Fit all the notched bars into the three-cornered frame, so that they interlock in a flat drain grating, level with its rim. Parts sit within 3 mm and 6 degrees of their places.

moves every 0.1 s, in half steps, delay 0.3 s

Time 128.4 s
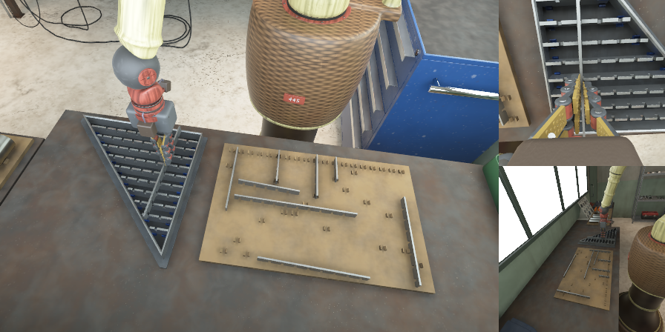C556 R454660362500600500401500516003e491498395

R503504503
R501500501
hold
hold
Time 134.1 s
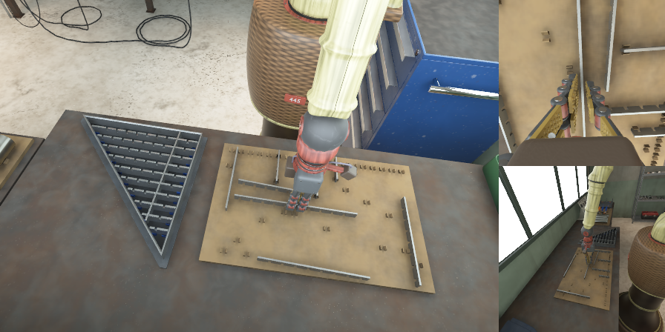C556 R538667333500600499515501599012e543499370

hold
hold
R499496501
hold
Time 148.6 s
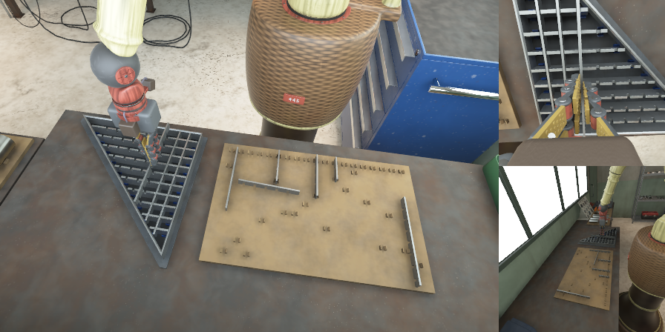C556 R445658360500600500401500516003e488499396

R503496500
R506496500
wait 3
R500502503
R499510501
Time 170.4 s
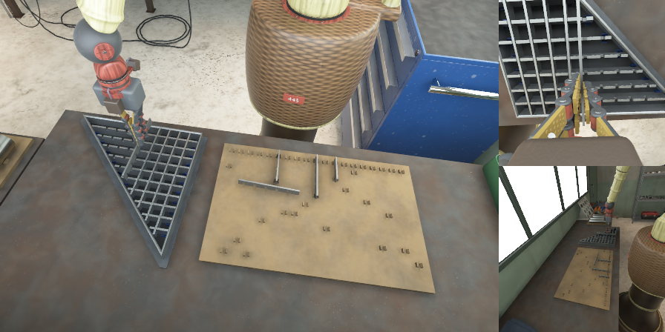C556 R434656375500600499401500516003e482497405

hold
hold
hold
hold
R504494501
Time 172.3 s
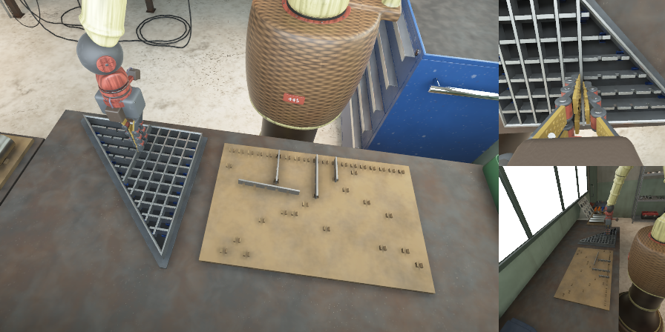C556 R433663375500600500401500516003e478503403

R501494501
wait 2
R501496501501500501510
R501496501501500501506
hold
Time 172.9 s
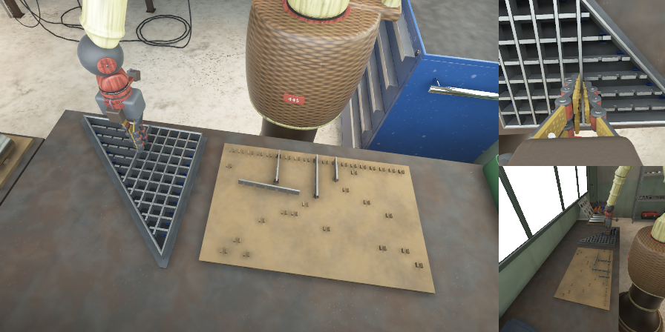C556 R433664375500600500401500516003e478504403

hold
hold
hold
hold
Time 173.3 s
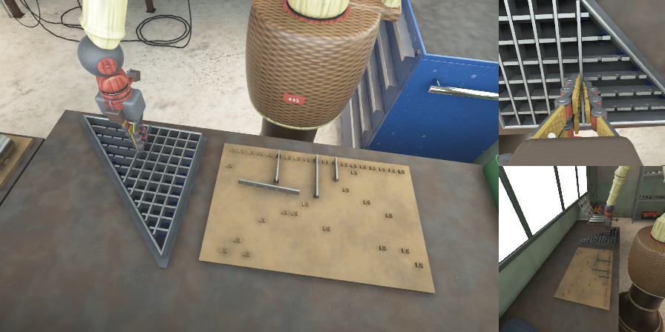C556 R433664375499600500401499516007e478504403

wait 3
R508482500
R517468497500502500500
R537464489500508500500
R561472482500518500500
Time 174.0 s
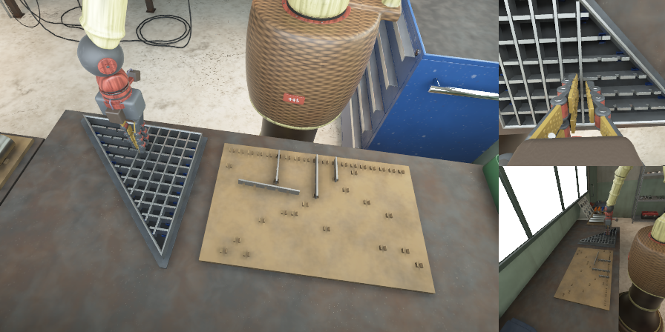C556 R433663375499600500401499516012e478504403

R587480474500534500500
R608486467500550500500
R621492463500562500500
R625496462499572499500
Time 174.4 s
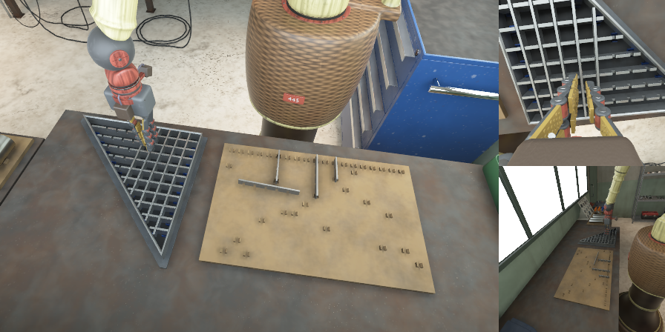C556 R442657372499600500403499526012e484497402

R625496462499578499500
R625496462499582499500
R626498460499582499500
R628498462499580499500
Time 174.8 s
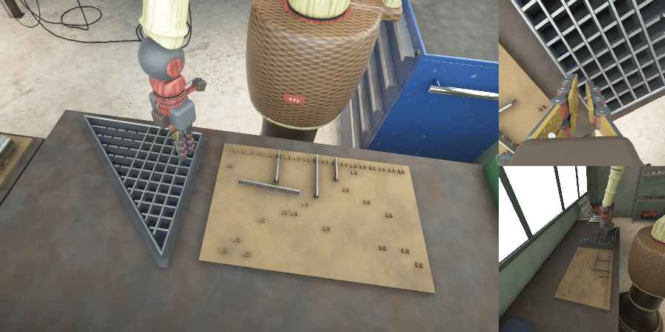C556 R468656364499600500427499568012e497492395

R626498460499576499500
R623500463497570497500
R609502466497556497500
R592506471499542499500
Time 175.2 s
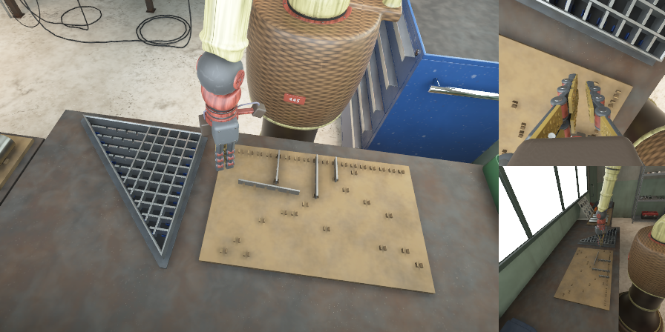C556 R495656355498600500478499597012e513489388

R568510478499526499500
R547514485497514497500
R524518493
R507518499
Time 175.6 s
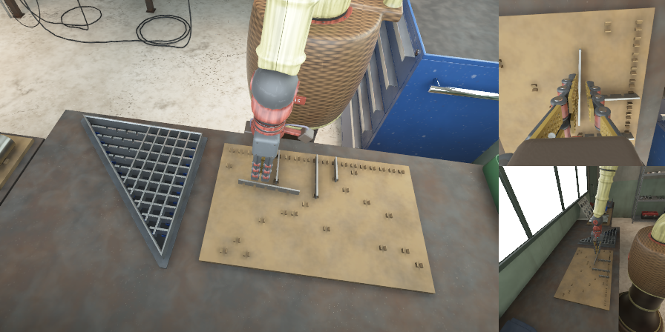C556 R518658348498600500515500599012e528489381

R501510501
hold
R499498501500500500500
hold
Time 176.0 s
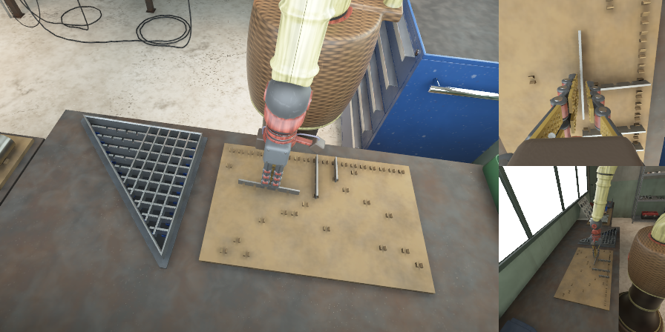C556 R523662347499600499519501598012e532492378

hold
R499496501
hold
R497496503
hold
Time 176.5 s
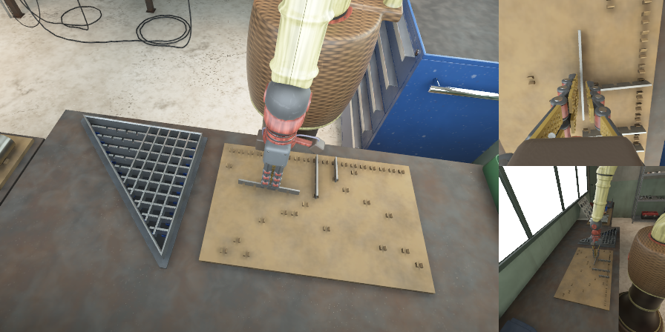C556 R523662346499600499519501598012e531493377

R497496503
hold
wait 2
R497508503
R497518503
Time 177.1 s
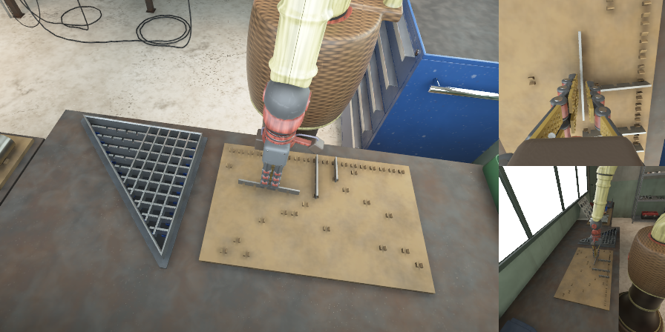C556 R522662347499600499519501598012e531493377

R499520501
R499514501499500499500
R499508501
R499502501
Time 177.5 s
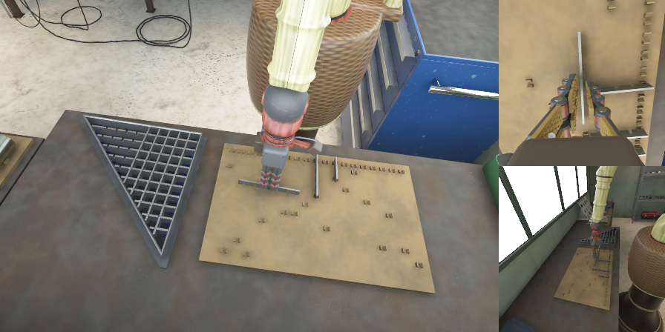C556 R522665347500600499519501598012e531495376

R500500503
R500498503500500500488
hold
hold
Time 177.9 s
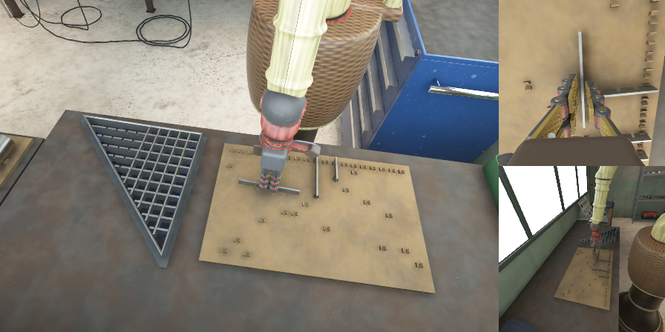C556 R522667347500600499519501598012e530497375

hold
hold
hold
hold
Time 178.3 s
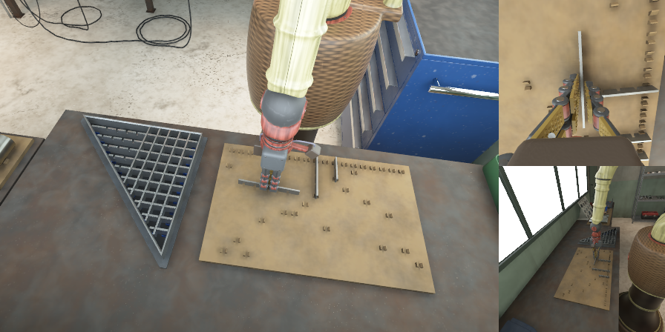C556 R522667347500600499519501598006e530497375

hold
hold
hold
R499486501
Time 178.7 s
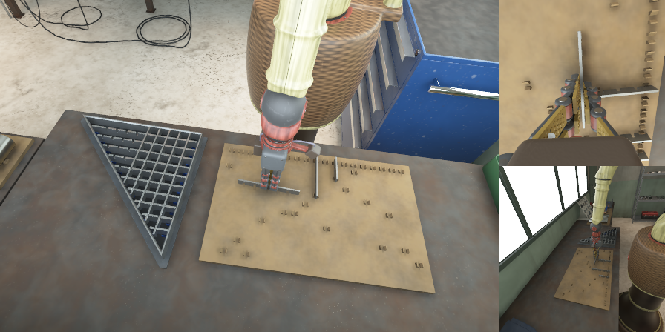C556 R522667347500600499519501598003e530497375

R500472503
R499462501
R497460503
R483462508500498500500
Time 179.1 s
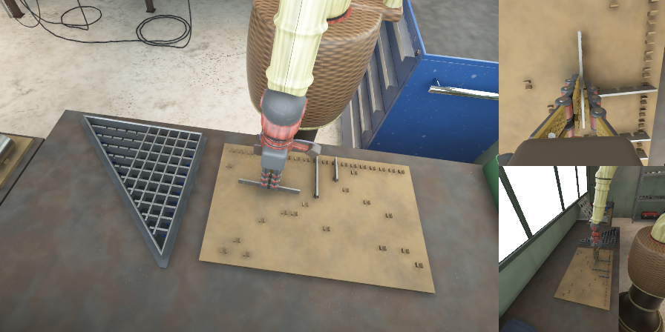C556 R522665346500600499519501598003e530496375

R466468514501494499500
R440476519500484500500
R418482525500472500500
R398490533500458500500
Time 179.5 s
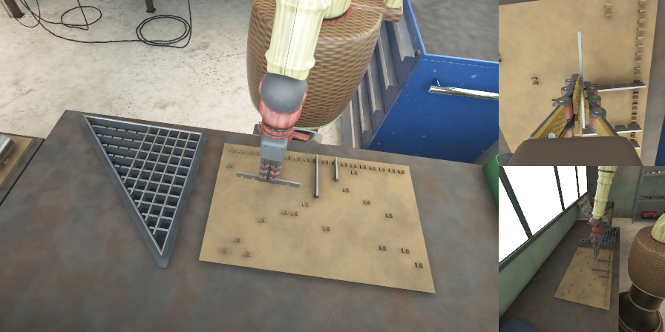C556 R520658348500600499518501598003e530490380

R382494537500444500500
R375496541500434503500
R375498541500430503500
R377498540500426503500
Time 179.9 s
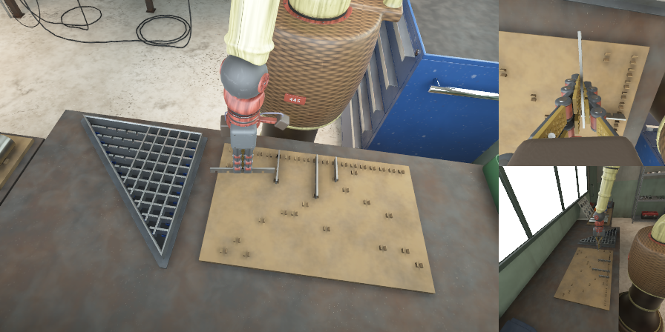C556 R501655353501600499493501600003e520488386

R377498540500424503500
R377496540501424504500
R377498540501426504500
R377498540500430503500
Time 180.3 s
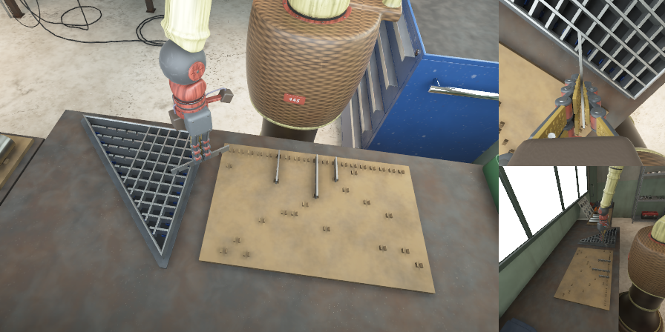C556 R473655361501600499443502582003e504490393

R381498538500436503500
R394498534501448504500
R411498529501462504500
R435500522500476503500
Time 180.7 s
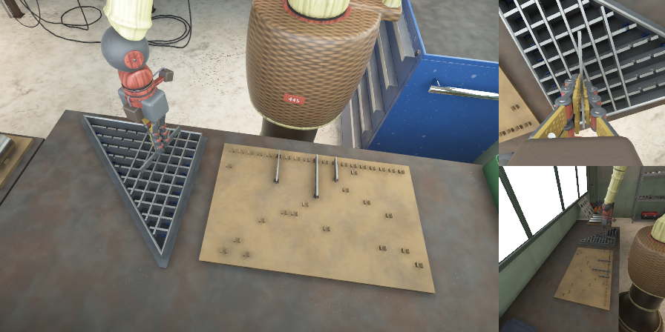C556 R446655369501600499409502542003e489494400

R453502515501486501500
R470506510
R486508506500498503500
R497504503
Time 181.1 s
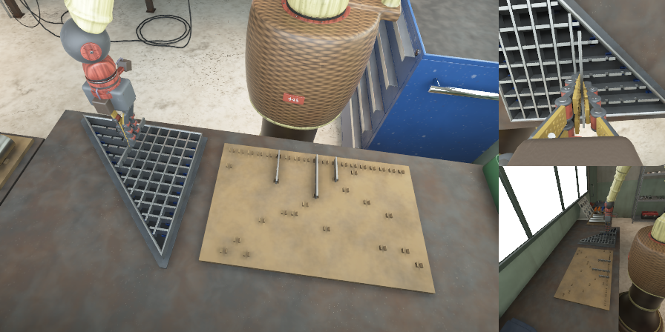C556 R428656375500600499402501518003e480499405

hold
R501496501500500500500
R501496501
hold
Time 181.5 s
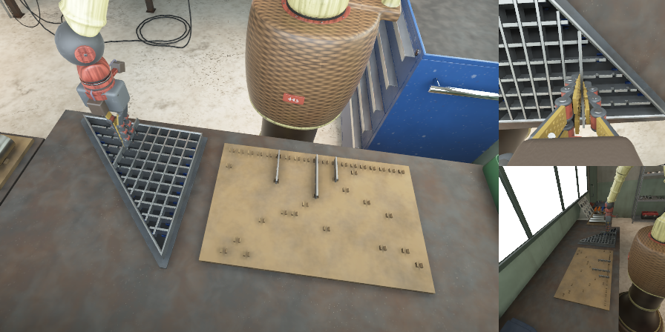C556 R425658375499600500401499516003e477502405

R503504500
R504510501
R504514501
R503510500500498500500
